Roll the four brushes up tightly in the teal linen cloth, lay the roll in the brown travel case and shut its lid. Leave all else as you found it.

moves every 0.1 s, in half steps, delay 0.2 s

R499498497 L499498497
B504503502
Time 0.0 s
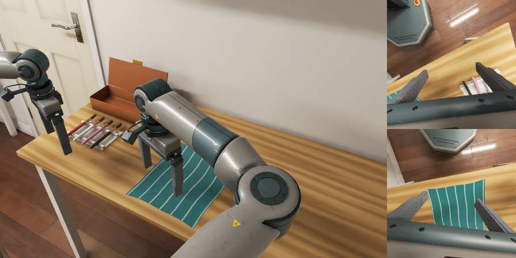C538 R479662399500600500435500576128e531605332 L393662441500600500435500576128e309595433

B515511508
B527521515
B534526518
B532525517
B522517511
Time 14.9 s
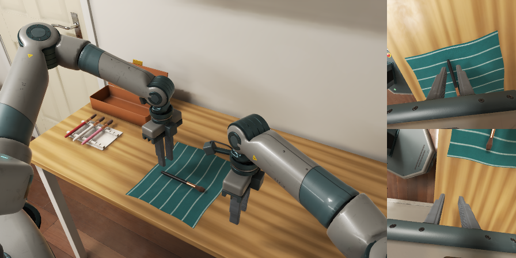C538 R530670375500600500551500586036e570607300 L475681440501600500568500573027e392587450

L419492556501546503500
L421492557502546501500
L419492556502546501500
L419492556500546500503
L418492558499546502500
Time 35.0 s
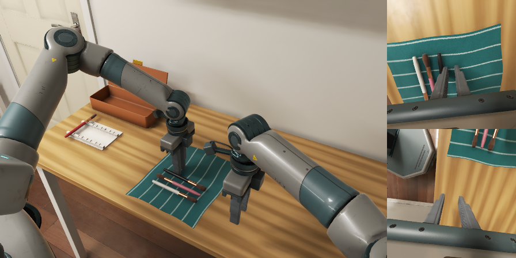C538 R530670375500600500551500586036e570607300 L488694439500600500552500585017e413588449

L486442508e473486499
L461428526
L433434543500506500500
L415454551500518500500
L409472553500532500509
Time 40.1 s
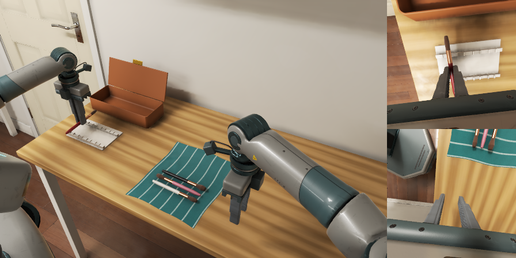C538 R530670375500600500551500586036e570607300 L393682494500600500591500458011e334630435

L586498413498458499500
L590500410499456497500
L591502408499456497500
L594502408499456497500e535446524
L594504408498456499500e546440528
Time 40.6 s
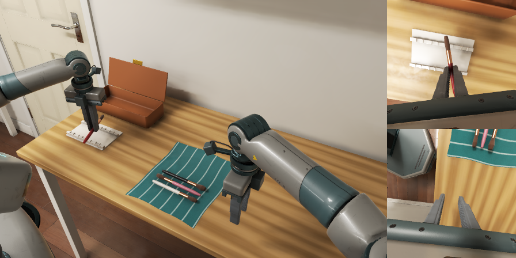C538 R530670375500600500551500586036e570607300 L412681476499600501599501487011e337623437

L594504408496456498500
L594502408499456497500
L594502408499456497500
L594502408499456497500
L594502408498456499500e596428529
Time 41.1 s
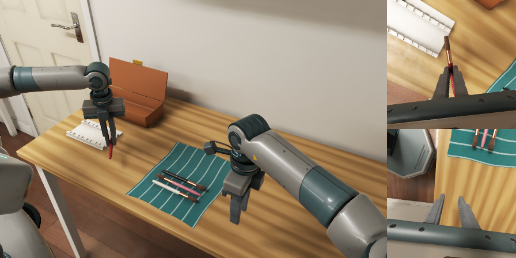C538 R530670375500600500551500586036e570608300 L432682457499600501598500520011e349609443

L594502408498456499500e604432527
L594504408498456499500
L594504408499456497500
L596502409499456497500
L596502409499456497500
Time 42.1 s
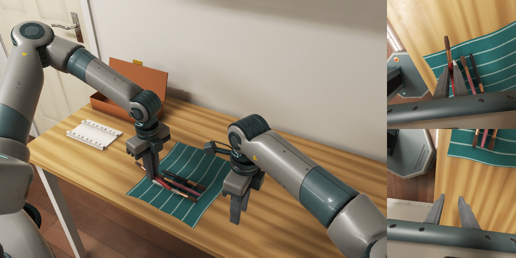C538 R530670375500600500551500586036e570607300 L472684419499600501564500577011e401582448

L546500454498480499500
hold
hold
hold
hold
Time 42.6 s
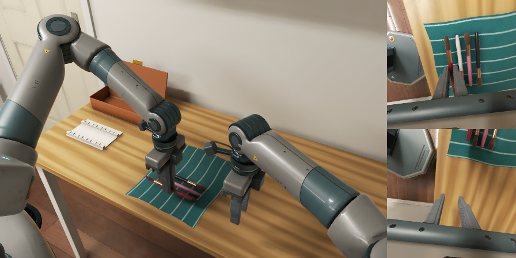C538 R530670375500600500551500586036e570607300 L482684410499600500552500585011e414578445

R482508504 L499514497
R464516512 L499532497
R447526519 L499544497
R442528523500500500497 L498544499
R436530525 L498534499
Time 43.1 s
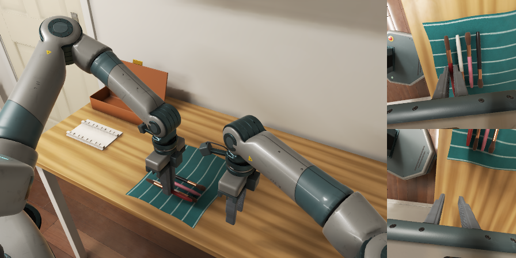C538 R525672377500600500551500586036e569609304 L481689410499600500552500585011e416580446

R434530525 L499526497501500498510
R429532525 L497514496501500498506
R429534525500502500500 L497502496
R433532523 L496478498
R437528523 L492456498e478486499
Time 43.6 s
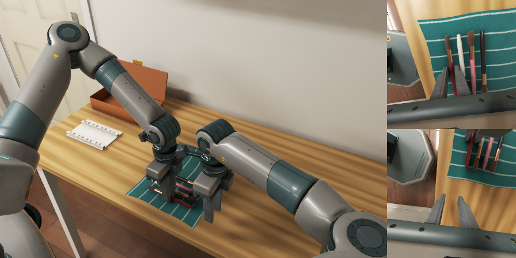C538 R512679382500600499551500586033e564611313 L481694410500600500552500585017e418583446

R443526521 L470450500
R447526519 L444458502500500500511
R453526515 L423478503
R460528515503500499500 L415494506500500500514
R472530510 L413506505
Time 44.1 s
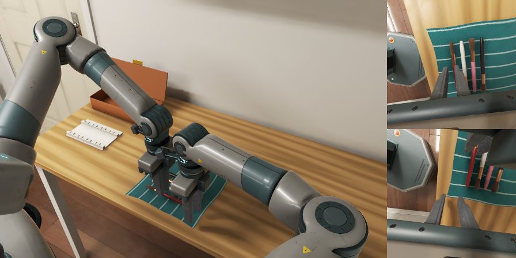C538 R499686387500600499552501585033e556615324 L475687411500600500552500585017e411580446

R484532505 L417512505e418530512
R493530501 L436526504e443534512
R496528498 L458538502e471534511
R499522497 L479542500e503520506
R501518498 L492534498e517508502
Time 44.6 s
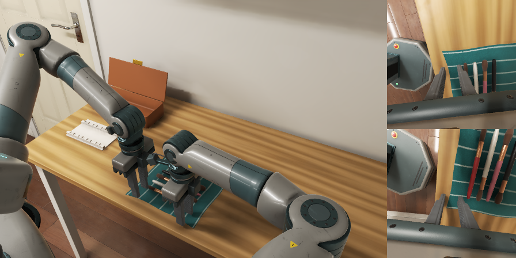C538 R494693389501600500552500585033e553620328 L458691412501600500552500585031e391586449

R501510498 L499520497
R499504497500500500494 L499508497500500500496
hold
R501502498499500502491 L500504500499500502491
R500502500
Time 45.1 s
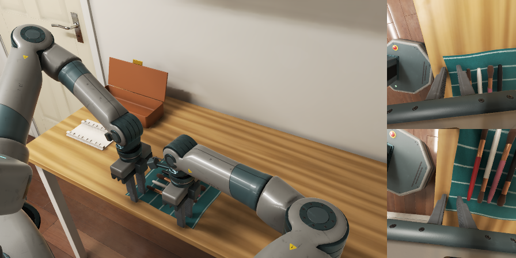C538 R494695389501600501552499585027e553621329 L457695412501600500552499585027e393586449

R503502499500500500491 L500504500499500502491
hold
R501502498500500500495 L500504500500498500495
R502502501
L500504500
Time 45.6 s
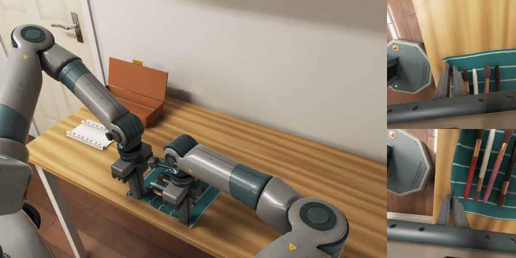C538 R495695390500600501552499585003e553622328 L457695413500600500552499585003e393586449

L500504500499500502500
hold
hold
hold
R509484512 L508484514500500500500
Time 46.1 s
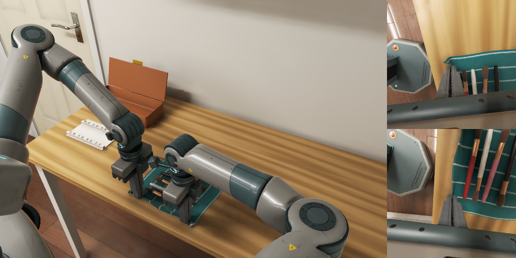C538 R495695390500600501552500585003e553622329 L457695413500600500552500585003e393586449

R518466526 L517466527
R530450546 L530450546
R536448556 L537446557
R543456567 L545456568e501492498
R549470577 L549470577
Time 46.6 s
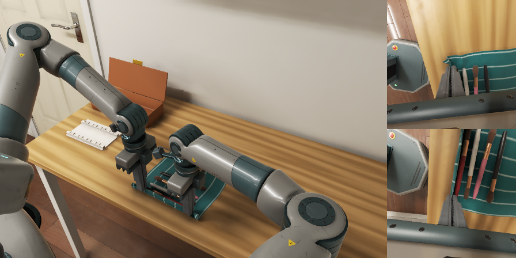C538 R499689397500600500552500585003e552618330 L461688420500600500552500585003e391583448

R552484583 L551484582
R551494585 L552492583
R552504583 L552504583
R550516580501500498500 L552516581
R545534568 L544534570
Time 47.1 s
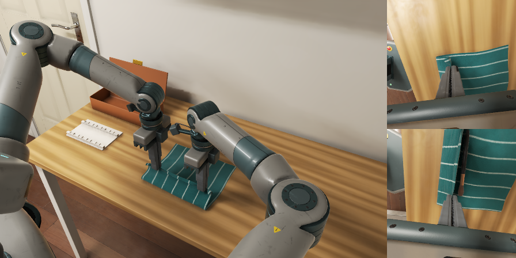C538 R510685415499600500552501585003e544617337 L472685438499600499552501585003e396583449

R534546550 L533544552
R512542516 L510540515
R491530484 L491528484e501520507
R481514464 L480512466
R481504464 L480504466
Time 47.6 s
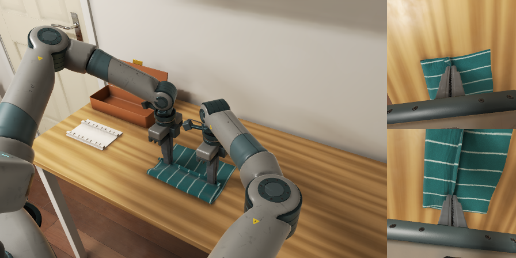C538 R515693424500600500552501585003e539622342 L478693447499600500552501585003e402588450

R487500477 L487500477
R494500490500500500513 L495500488500500500513
R500498500 L502498501
R504494505 L504492505
R507472504 L506470501
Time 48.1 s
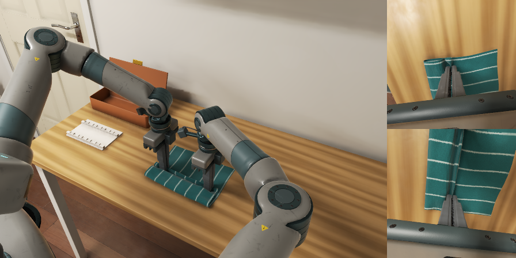C538 R513694420500600500552500585016e542622339 L475694443500600500552500585016e400588450

R513450498500500500503 L507448492501498498507
R532440474 L510448478500486496500
R557448449 L509464466499472493507
R576458432 L513482455499460490500
R584466425499500502505 L516490450497458489506
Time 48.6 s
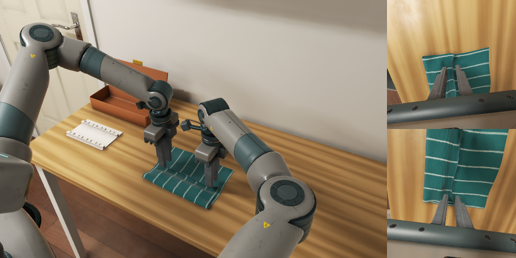C538 R518685417501600500552499585019e545617336 L477686441502600500546499589030e399584449

R585470423 L516492445497456489500
R586470422 L516492445498458487507
R586470422 L516492445498458487500e510490494
R586470422500500500505 L516492445498458487507e512490495
R584472421 L516492445497458489500e517488493
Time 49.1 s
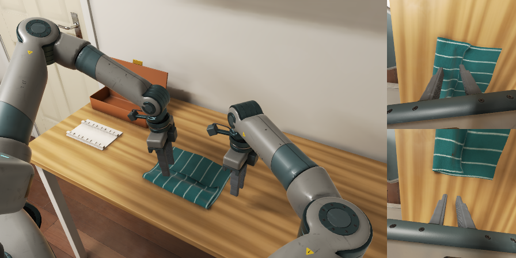C538 R537679401500600500552500586024e560614319 L481685430511599501515497599043e399580447

R582472424 L516492445497458489506e523484492
R573474433 L515492444497456489500e528482490
R562478445 L514492449498458487500e528482490
R538486464 L509494464498472492500e522488494
L504498480498486495500e514496496
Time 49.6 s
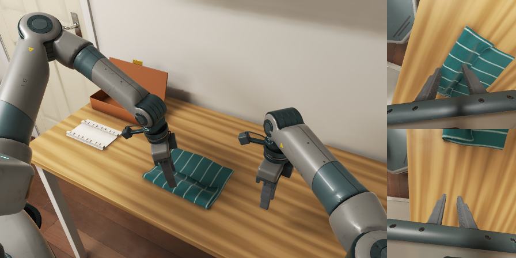C538 R553674388500600501552500585029e569612305 L484684420518598504485499599056e402577446

Le507502499
hold
hold
hold
L496498498502500501500 B501499500
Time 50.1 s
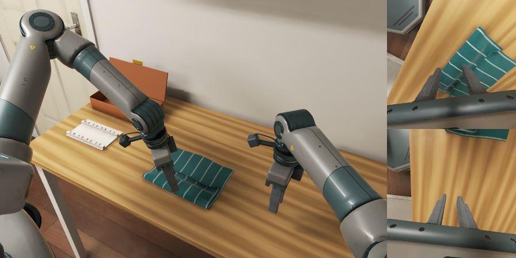C538 R556673385500600500552500585029e571611301 L485683416521598505476500597056e405575445

L493498496 B504498500
L488498493 B506497501
L482498490 B509497501
L476498489 B511496501
L473498487 B513495501
L470498488500502500500 B513495502
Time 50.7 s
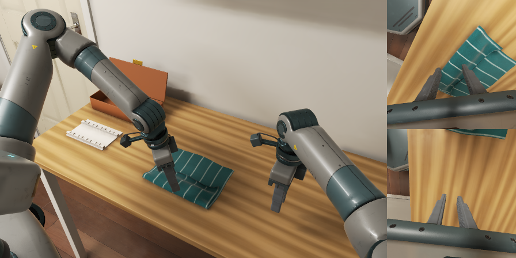C538 R559673386500600500552500586029e574611302 L486683417520598505476500597056e406575446

L469498485 B514495501
L468498487e475510504 B514494501
L469498485 B514494501
L471498486 B513495502
L473498487 B512495501
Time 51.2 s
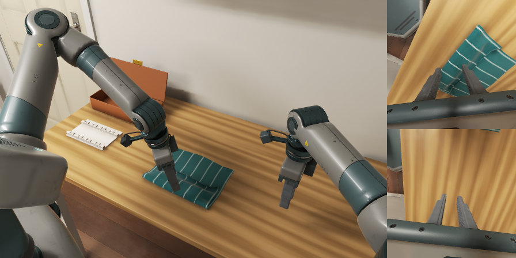C538 R565673388500600500551500586029e580611304 L486683417521598505477500597056e407575448

L476498489 B510496501
L481498489 B508497501
L486496492 B505498501
L489498494
hold
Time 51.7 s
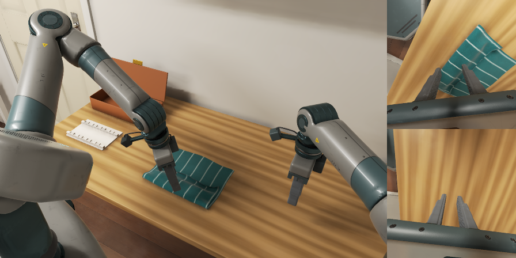C538 R571673391500600500551500586029e587611307 L486683417521598505476500597056e407576450

hold
hold
hold
L499516486500502500500
L495534477500504500500
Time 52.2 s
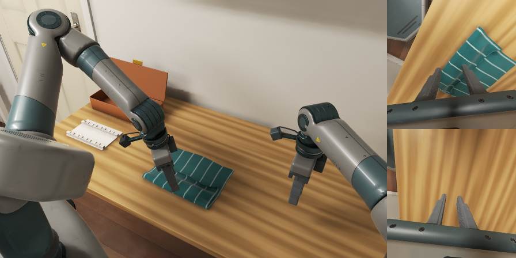C538 R571673391500600500551500586029e587611307 L485683416520598505476500597056e407576450

L495546477
L500542491
L514526517
L527510542
L542500561e503508504
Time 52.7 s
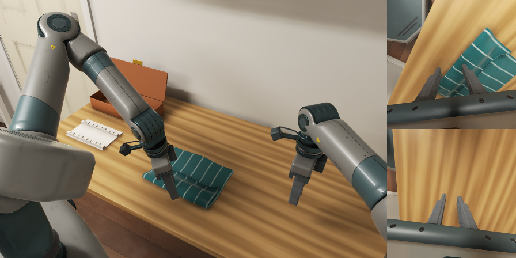C538 R571673391500600500551500586029e587611307 L485691414520598505478500598056e413580452

L547500572e506512506
L552500576
L551502578
L551502578
L551502578
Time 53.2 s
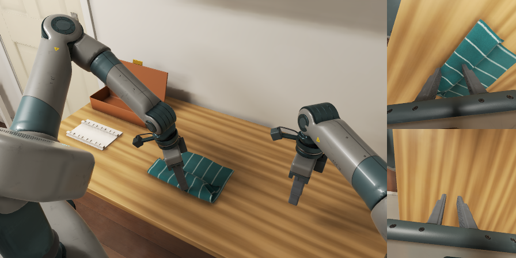C538 R571673391500600500551500586029e587611307 L494691428520598505478500598056e414581452

L553500579
L551500578
L548500574e530522507
R497498501500500500497 L543498567e528522506
R481502519500500504497 L527476547502502501500
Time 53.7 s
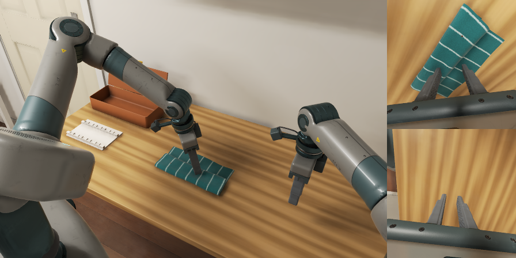C538 R571673391500600500551500586029e587611307 L505691445520598504478501598056e419584453

R460508540501500507496 L508458527502506501490
R438514564500500512500 L494454511498518504500
R425516580501500514496 L485468506496530507491
R417518589500500516500 L483484507494538511500
R415522593500500516495 L481496510493542512491
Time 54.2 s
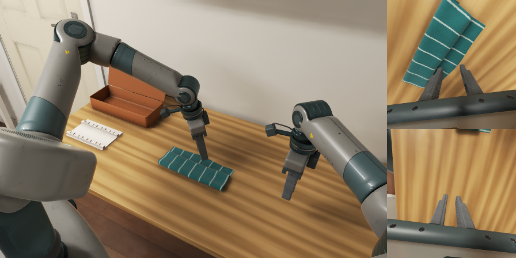C538 R564674399495600500551503586018e582613317 L508685453519598502484501599037e418584453

R412522593500500516500 L478498511493544512500
R412518593502500517496 L476498510492544514491
R413518592502502517500 L476498510492544514500
R415518593502502517500 L478498511493542512491
R416520591502502517500 L477500513493542512500
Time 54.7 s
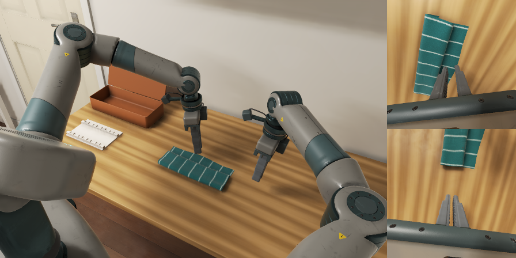C538 R546679419482598499550510586008e566619337 L504685456509599492516506599019e419588455

R417520589502500517492 L477498513493542512491
R425516580501500514500 L474498513494544515500
R437512566501500510500 L475498512495540513500
R460506540502500505500 L485496507497528510500
R480502516 L492496502
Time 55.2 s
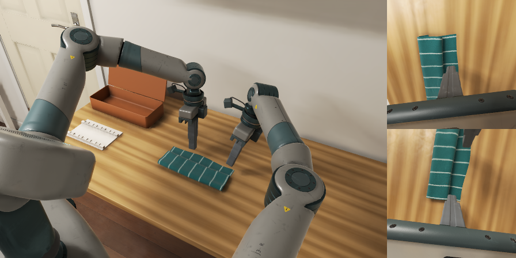C538 R528684439470595499549517586000e542623356 L499685459495599486545515588000e423590455

hold
R500498496
L499498497500500500500
hold
hold
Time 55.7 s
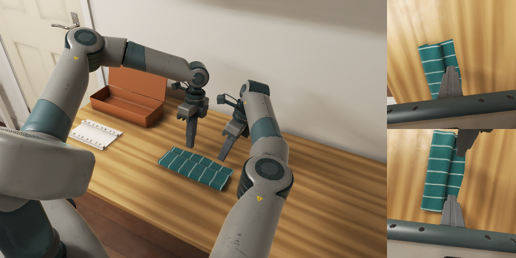C538 R524684443468595499549517586000e537623358 L497685460491598486553517583000e424590455

hold
hold
R499498493
hold
hold
hold
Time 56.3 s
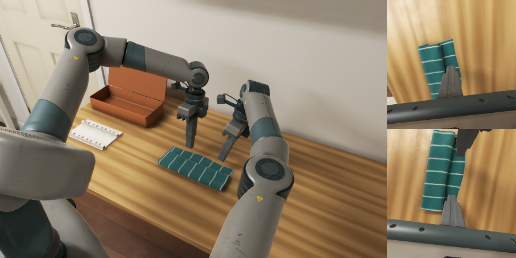C538 R524684443468595500549517586000e538623358 L497685460491598485553517583000e424591455

R495514493502498501500 L495514493500498500500
R490530492502496501500 L491530491500496500500
R491542491500496500500 L491542491500496500500
R494540494 L494542494e513506500
R497534494500498500500 L497536496e519502499
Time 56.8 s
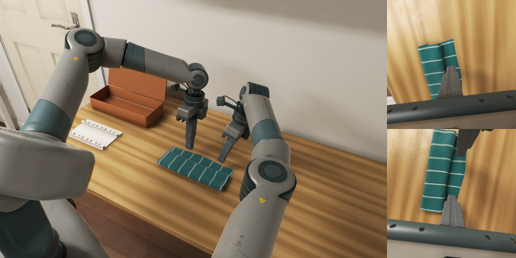C538 R524688443468595500547516586000e539626357 L496688459491598485551518584000e424592456

R498526495 L497526496
R495512488 L494512490503498499500
R492502482504502497518 L491502484504498497518
R487500477507504495500 L485500478509500496500
R488500473511504492536 L486500476513500493535
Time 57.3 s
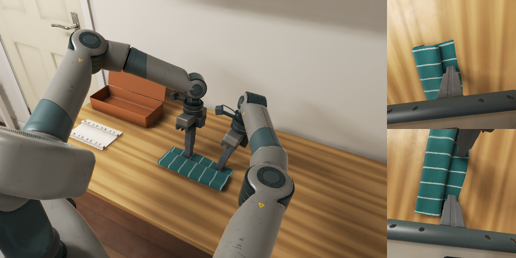C538 R523694442468595499546516587000e541629356 L496694459491599486551517585000e425591456

R487504474513504493500 L486504476513500493500
R487504474509504496518 L487504477510500494518
R485502473506502497500 L484502475506500497500
R487504474505502498519 L486504476504500497518
R490502481 L487502482
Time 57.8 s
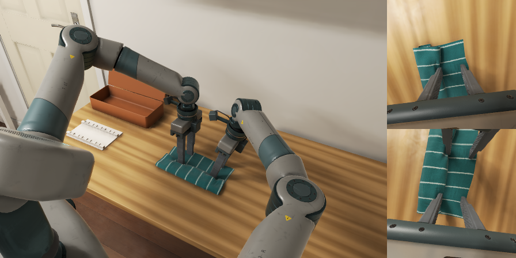C538 R520693437473596508550507586053e554630348 L493694454496600494551507586054e420588455

R493498487 L493498487
R500476496 L497474494500500500500
R511452497498500499490 L499450493500498500490
R543438487498500495487 L502444480500486496490
R576444473497500489490 L501458464502472492500
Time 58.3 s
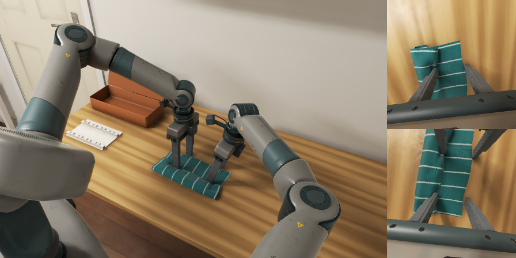C538 R519692435473596509550505586072e557628345 L491693451497600495551506586068e417586454

R604458464496500486500 L501476453501462489500
R617466461494500485494 L501486448502458488500
R620470461493500485500 L500490445500456488500
R621470459493500483494 L500490445500456487497
R619470458493500483500 L498490444500456488500e488486493
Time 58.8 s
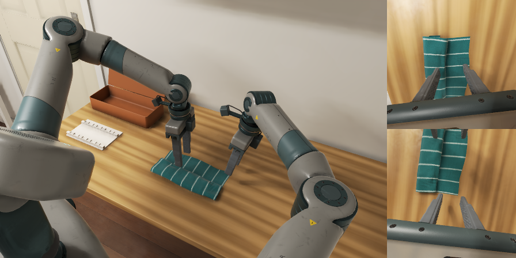C538 R538682429481598507551504586047e564620340 L492686444505600497531502595062e412581452

R621470459495500484493 L499490443502456488497e492486493
R619470458495502484500 L499490443501458489500e498482492
R615472460495502484496 L498490444501458489500
R604474464494500485500 L498490444500458488500
R585478469495500488500 L498490449500458487500
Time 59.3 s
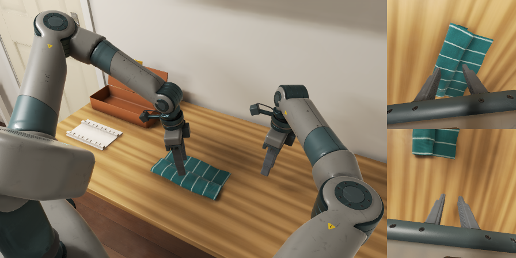C538 R564676421493600503551501586030e570614333 L492684432515599501498499600058e410576450

R554484480 L500494463500470491500
hold
hold
L499498497
hold
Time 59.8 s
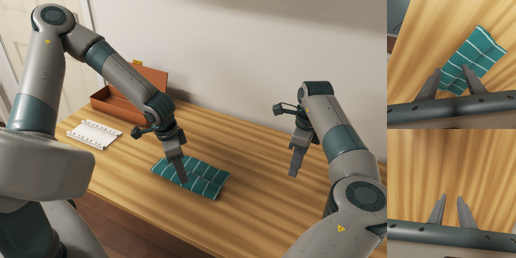C538 R578673417499600500551500586030e571611332 L492683424520598505476500597058e411573448

hold
hold
hold
R498498499
hold
hold
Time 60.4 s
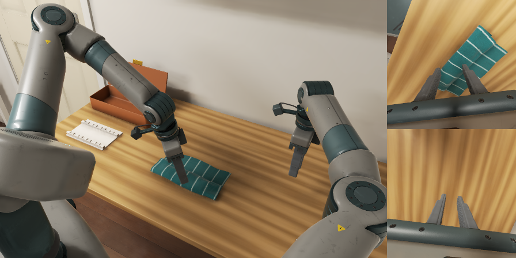C538 R578673417500600500552500586030e571611332 L492683424520598505476500597058e411573448

hold
hold
R476504503499500502497 L500500512498514504490
R450508509500500504500 L500500525496526507482
R420514518500500509495 L499502536494536511500
R402518524499502511491 L497502539493540512492
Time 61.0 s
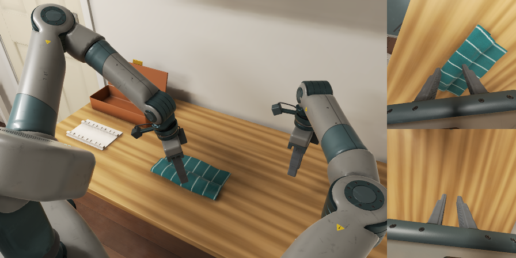C538 R574673418499600500552501586027e570612333 L492683426519598503482501598040e410574448

R393520526499502515500 L499502538493540512500
R388520525499502515495 L499502538494540511492
R386520524499500515500 L498502538494540511500
R386520524499500515496 L497500539494540511492
R385518526499500515500 L497500539494540511500
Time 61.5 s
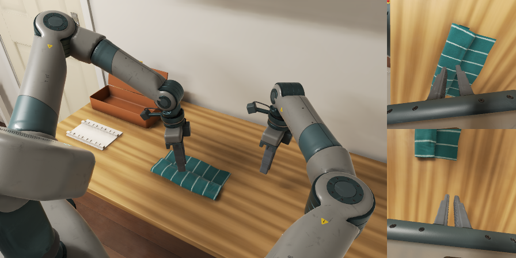C538 R552678424489599499552507585013e564616339 L491684435510599493512506599024e410579451

R388518525499502515500 L499500540494540511493
R390518526499502515500 L499502540496540511500
R391518525499502515492 L499500540496540511493
R402516521500502513500 L497500539496538511500
R420514518499500511500 L498500538494536511500
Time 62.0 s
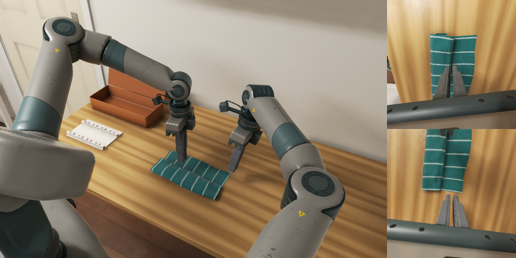C538 R527682430478598497552514584000e555621347 L491684444498599487540512591000e414583453

R450506509 L497500526496526507500
R476502503
L499498502
hold
hold
